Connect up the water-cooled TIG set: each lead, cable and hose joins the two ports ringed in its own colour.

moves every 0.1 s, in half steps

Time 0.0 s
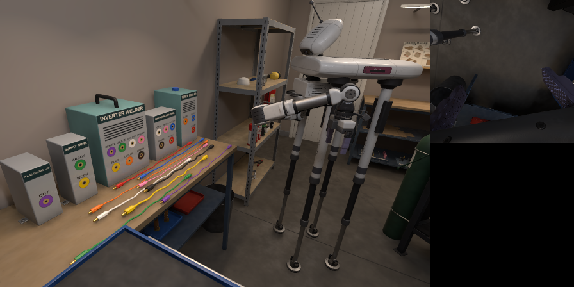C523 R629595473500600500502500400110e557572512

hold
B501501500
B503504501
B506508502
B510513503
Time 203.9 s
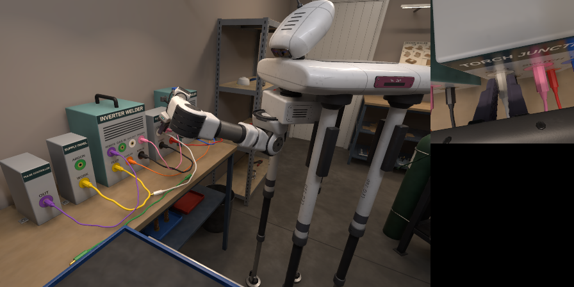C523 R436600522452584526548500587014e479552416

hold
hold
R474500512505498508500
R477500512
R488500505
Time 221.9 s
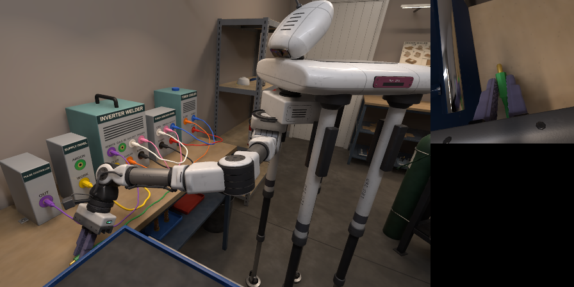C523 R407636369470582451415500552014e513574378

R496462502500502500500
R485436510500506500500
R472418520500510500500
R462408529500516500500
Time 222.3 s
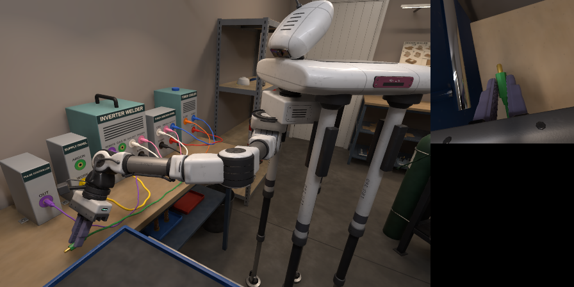C523 R405626370468582452416500555014e512569379

R458406531500518500500
R456404532500518500500
R454404531500518500500
R454404531500518500500
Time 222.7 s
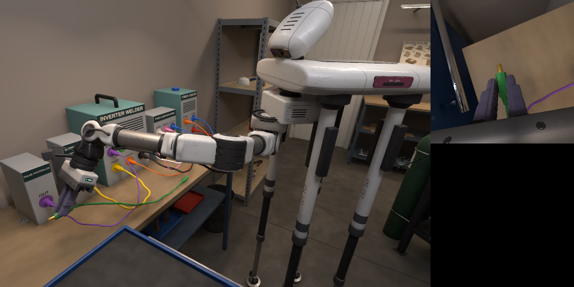C523 R395603378462582457425500566014e506560384

R456404532500518500500
R456404532500518500500
R456406532500518500500
R456406532499518502500
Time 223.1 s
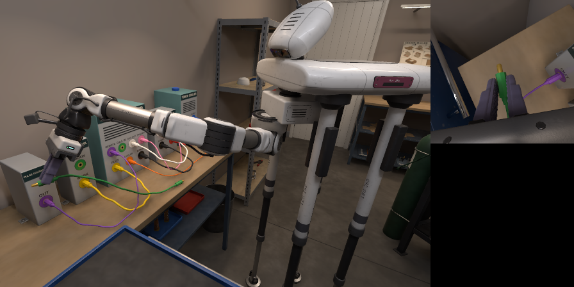C523 R386585384458582462433500575014e499553392

R458410531499518502500
R473430533500522500500
R492458533502526501500
R519498530501532503500
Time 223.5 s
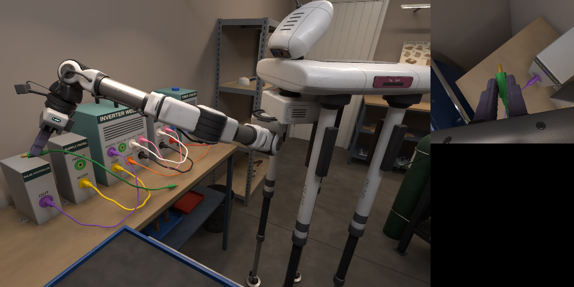C523 R380567392451582470448500585014e494548399

R541530529500536500500
R553548529500538500500
R555552533500538500500
R554552534503538499500
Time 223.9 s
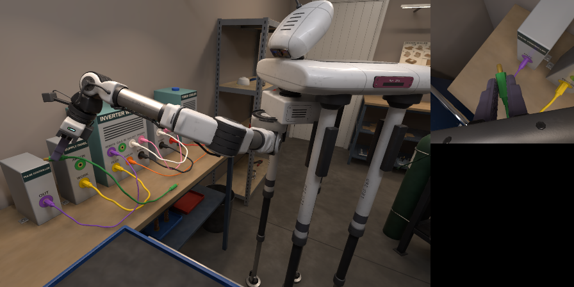C523 R388574397445581482469501595014e507553386

R550552537503538499500
R544550543501538498500
R539550549501538498500
R522546553500538500500
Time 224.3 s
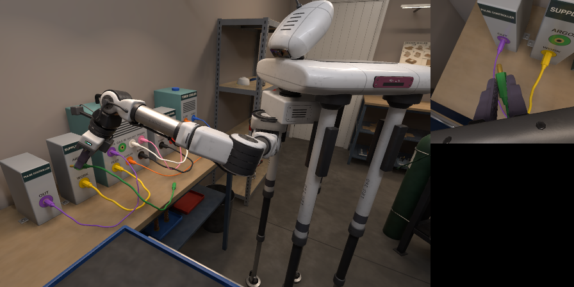C523 R399586407443582500501500600014e516562379

R507544555500538500500
R489540558501538498500
R475536557500538500500
R465532558502538501500
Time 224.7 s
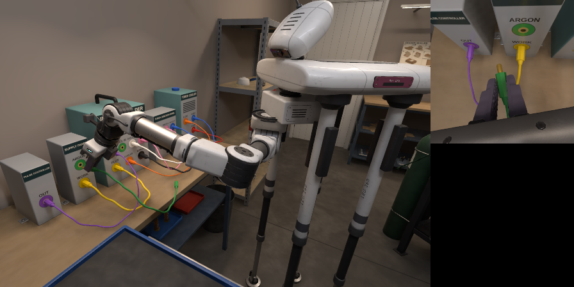C523 R398594418445582514525500597014e513570379

R462530556502536501500
R467524548500530500500
R474518536500522500500
R486508520500512500500
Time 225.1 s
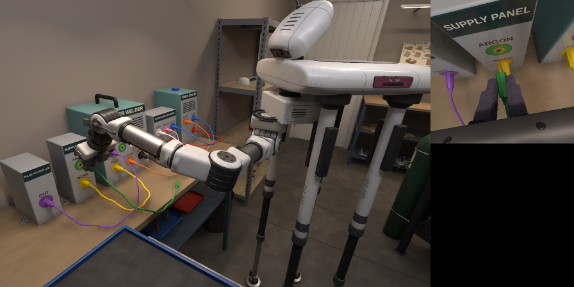C523 R390600429450582528549500587014e503575383

hold
hold
hold
hold
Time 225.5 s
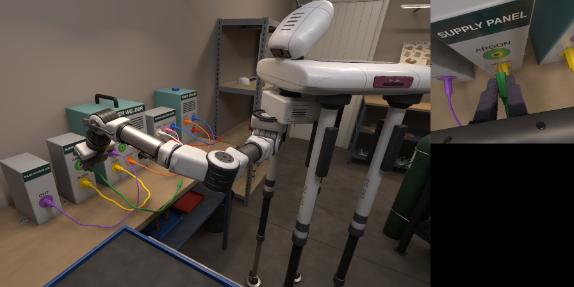C523 R390600430450582529551500586014e503575384

R491500504499500497500
R483498509498500496500
R482498510
R485500510498500499500
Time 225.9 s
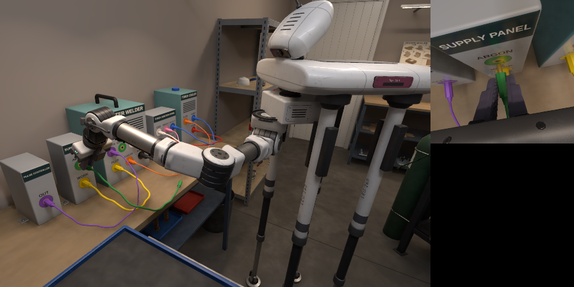C523 R387600432452583528551500586014e499574386

R486500508
R489500507
hold
R493500503
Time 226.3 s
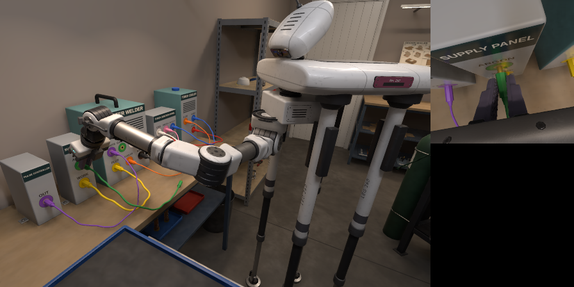C523 R386600433453584528551500586014e497574388

hold
hold
R490500506
R484500511
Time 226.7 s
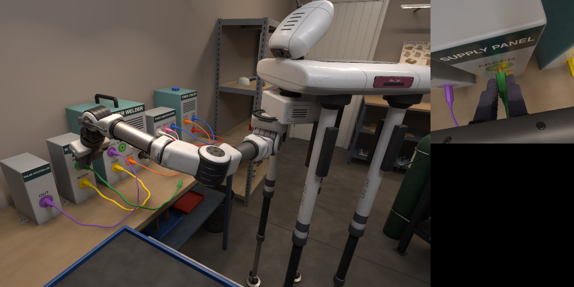C523 R385600433453584528551500586014e497574388

R480500514
R478500517
R474500520
R471500522
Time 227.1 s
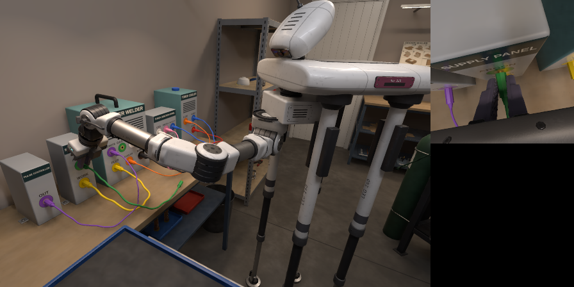C523 R384600434455585527551500586014e494573390

R473502521
hold
hold
R491500507
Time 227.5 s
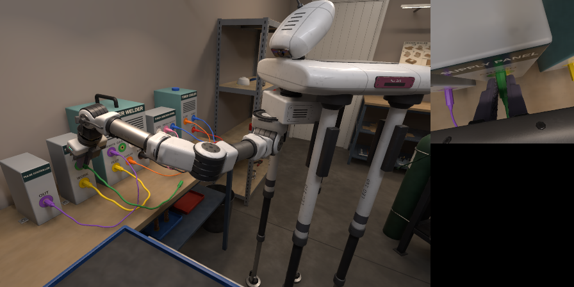C523 R383600434455585526551500586014e494572391

R501500498
R504500498
hold
hold
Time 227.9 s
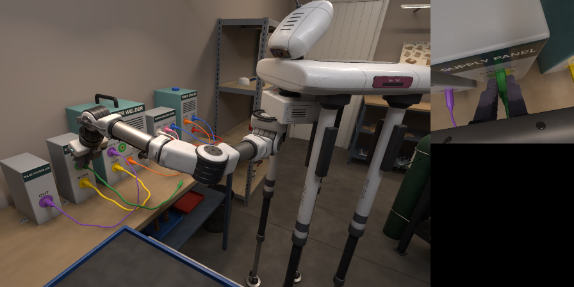C523 R383600434452583528551501586014e496573389

R502500501500500500510
hold
hold
hold
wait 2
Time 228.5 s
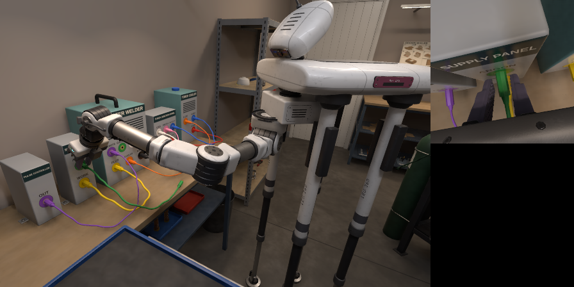C523 R384600434452583528551501586024e496574389

hold
hold
R505484496
R514466492500502500503
R530448485500510500500
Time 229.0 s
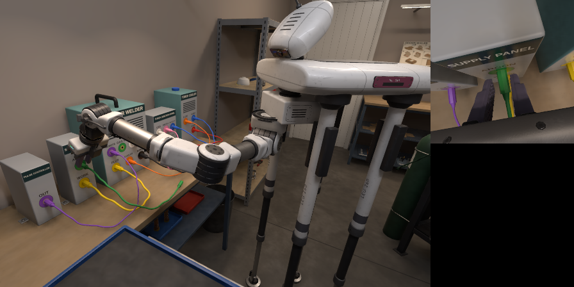C523 R385597433452583528551501586024e497572388

R545442483500518500500
R567458493502526501500
R586482512502534501503
R596502527501538498500
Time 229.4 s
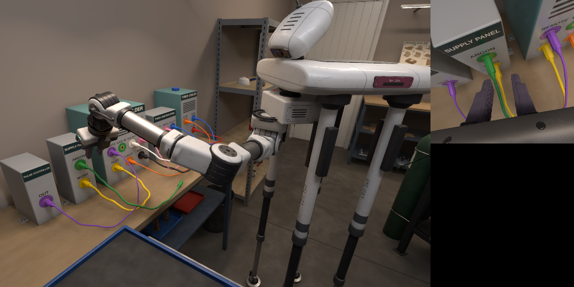C523 R396589431456583535563501578027e505571383

R601512534501538498500
R601516537502538501500
R603518538502540501500
R602516540501540498500
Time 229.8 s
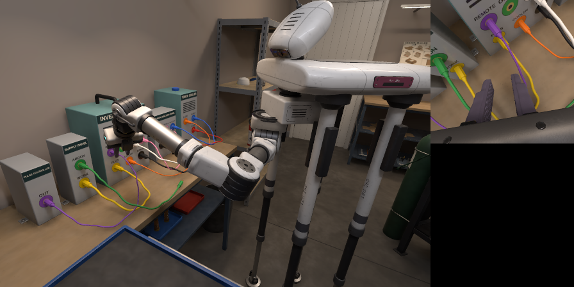C523 R420591439469582547584501554027e516578377

R602518540501538498500
R603518538501538498500
R601520537501540498500
R595528536501540498500
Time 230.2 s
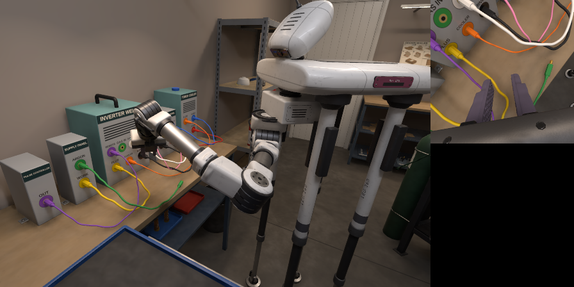C523 R442595447483583554596501529027e523585373

R586540532503538499500
R571556526503538499500
R559570519501538498500
R545584515501538498500
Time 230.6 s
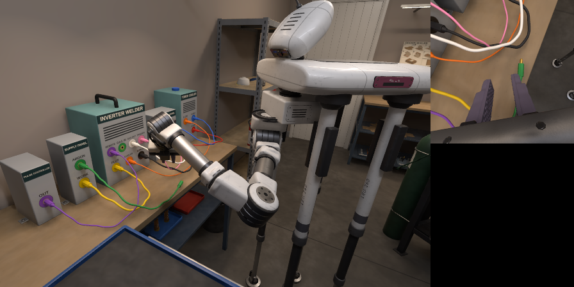C523 R456604452497582557600501505027e528596373

R535590512501536498500
R525574508500528500500
R516550505500518500500
R508524502500510500500
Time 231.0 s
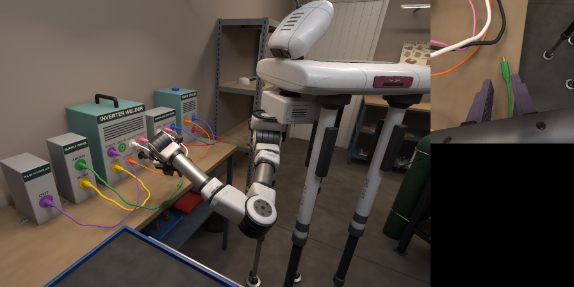C523 R463621454510582557598500482027e529606375

hold
hold
R498500499
R500502500
R502510508
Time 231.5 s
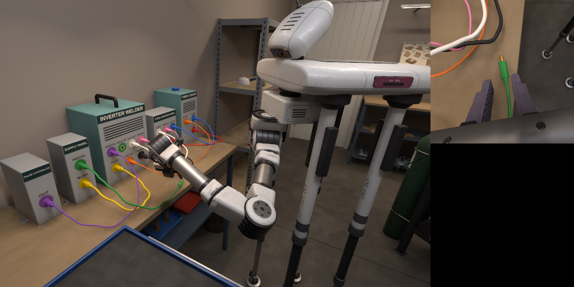C523 R464623454512582556598500479027e529606375

R505520519
R508532530
R509542536
R506542529
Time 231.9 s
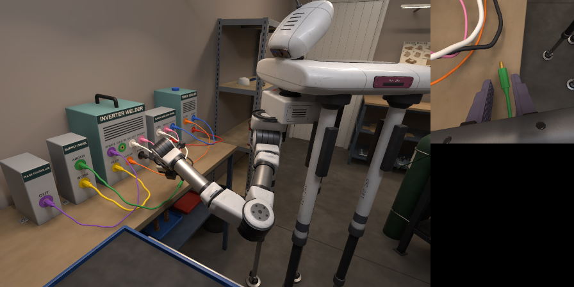C523 R465629460512582556598500479027e528610376

R503538518
R502530508
R501522503
R500512500
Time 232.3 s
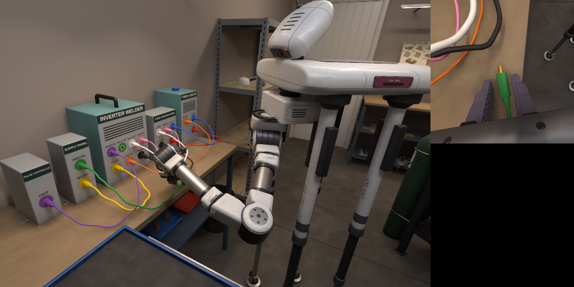C523 R466635462512582556598500479027e529614377

hold
hold
R500500500500500500473
hold
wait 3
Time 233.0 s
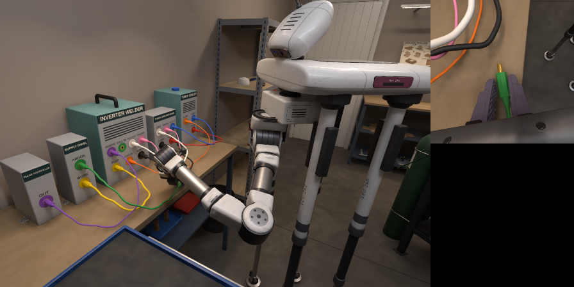C523 R466637462512582556598500479015e529614378

hold
hold
hold
R498484499
R498466496500498500500
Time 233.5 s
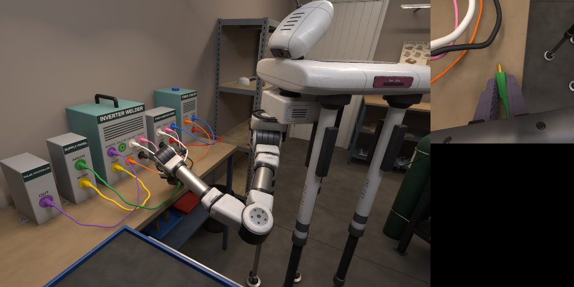C523 R466636462512582556598500479014e529613377

R491446488498488499500
R484434476500476500500
R479432469500468500500
R475436467500466500500
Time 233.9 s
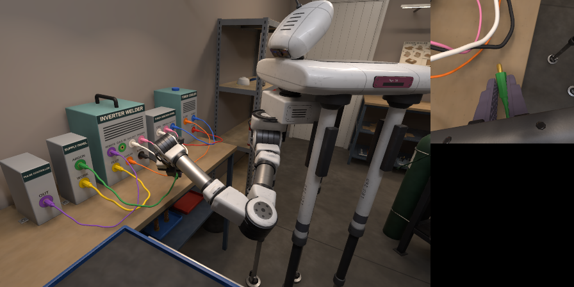C523 R463622458504582557600500494014e530606375

R474438466500464500500
R472440465500464500500
R469446470500464500500
R463458480500466500500
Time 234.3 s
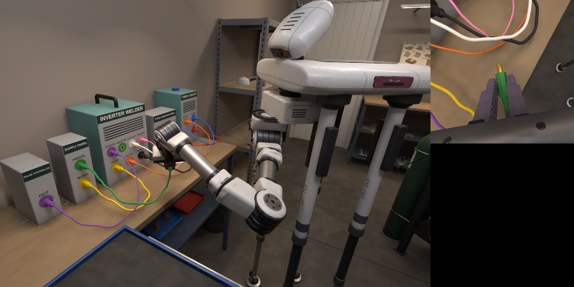C523 R456610451488582556598500520014e533598372

R451474501500464500500
R439484520500464500500
R432490532500464500500
R431492534499464502500e452474511
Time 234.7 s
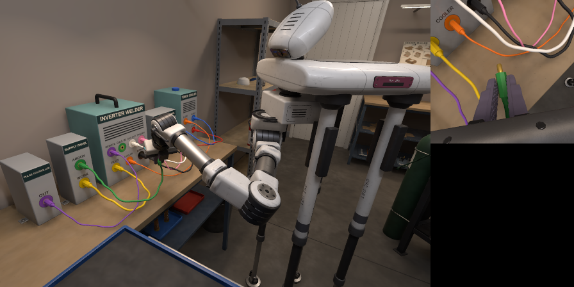C523 R444605454475582551589499545014e527591373

R431492534499464502500
R431490534500462500500
R430490535500462500500
R433490535499464502500
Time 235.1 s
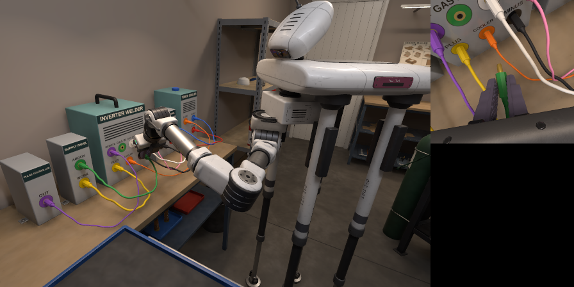C523 R431603460463582544576499565014e515583377

R433490535499464502500
R434490533500464500500
R446492528500470500500
R461494519499478502500
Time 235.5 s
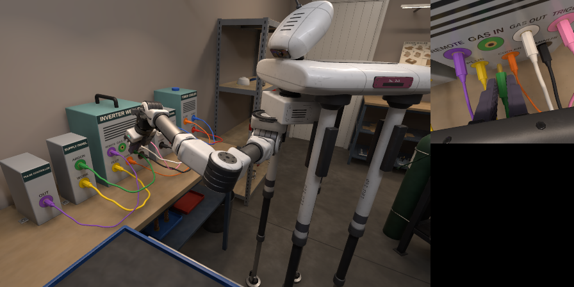C523 R416601468452582531555500584014e503574383

R479498508
hold
R500500500500500500500
hold
hold
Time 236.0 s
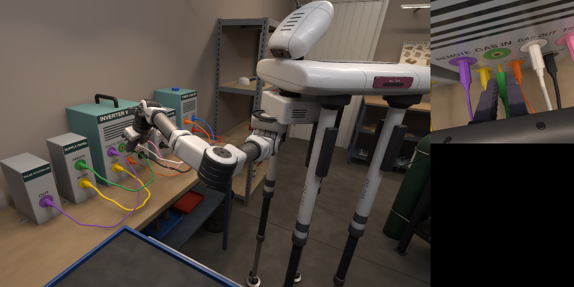C523 R413601470450582529550500586014e501573385

R492498505
R485498510
R482500510
R483500509
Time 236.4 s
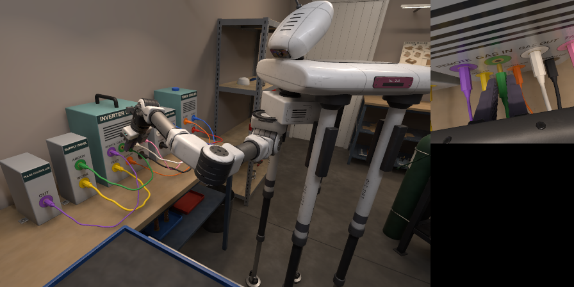C523 R411601471450582529551500586014e499572387

R486498508
R490498506
R493500503
hold
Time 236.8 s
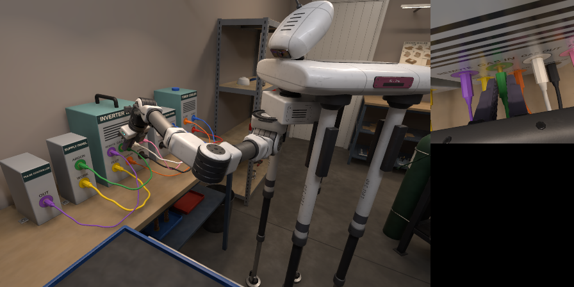C523 R409600472451582529551500586014e497572388

hold
R490500506
R483500509
R479500511
R478500513
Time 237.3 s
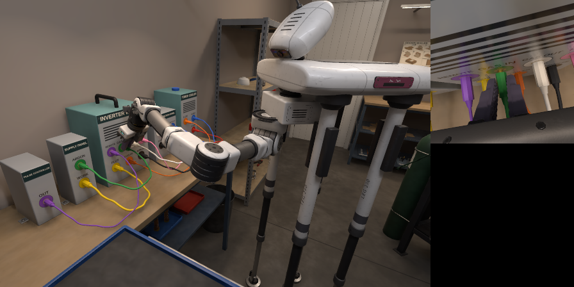C523 R408600473452583528551500586014e495572390

R473500514
R469502517
hold
R476500513
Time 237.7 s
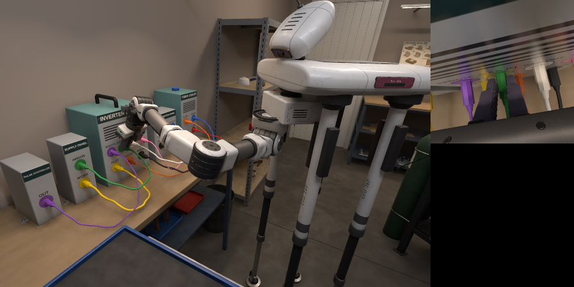C523 R407601473453584527551500586014e494571391

hold
hold
R491500504
R501500498
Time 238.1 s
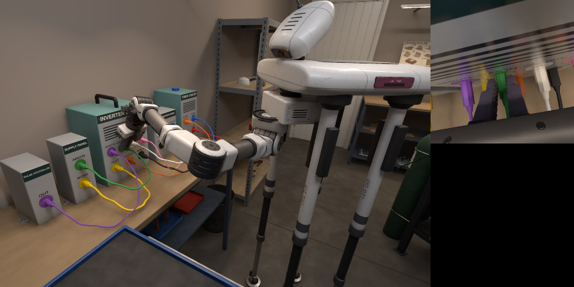C523 R407601474453584527551500586014e494571391

R504500498
hold
hold
R503500499500500500510
hold
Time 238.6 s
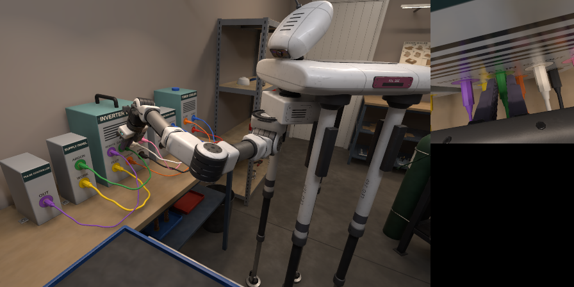C523 R407601474450582529551501586014e495572390

hold
hold
hold
hold
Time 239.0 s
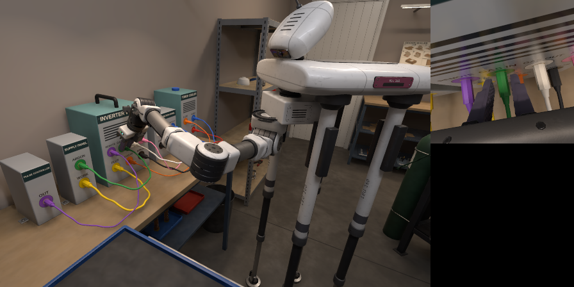C523 R407600473450582529551501586024e496572389

R500500500
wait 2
R505486499
R513470494
R530454485
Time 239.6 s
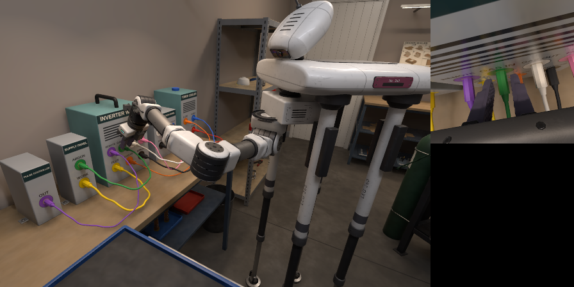C523 R408598473450582528550501586024e496570389

R546444478
R561442471
R575446468
R581448465
